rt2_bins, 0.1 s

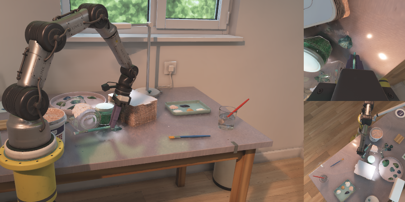R 401 8 44, -24 19 -95, -58 -81 -2, 7. Camera -459 -617 541, 83 43 -34, 47 -88 4

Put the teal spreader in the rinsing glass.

0 133 124 136 124 117 130 255
